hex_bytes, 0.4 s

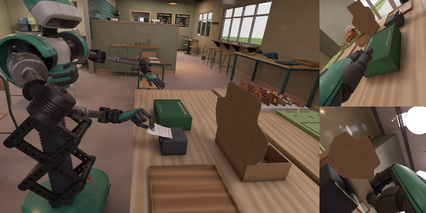R -21 401 709, 76 51 -40, 58 -81 7, 0, tips 16 45 123, 23 57 124, 6 53 123, -10 42 56, -22 41 51. L -29 415 1251, 18 95 -25, -56 31 77, 30, tips 55 -104 75, 26 -144 96, 5 -153 102, -18 -145 97, -40 -123 85. Base. Camera 1315, 2 39 92, 100 -5 0

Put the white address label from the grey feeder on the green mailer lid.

701AE862D800800800FFF7F4807801800800800800800800800800800800800800800800800800800800B13800800800800800800800800800800800800800800800804800801
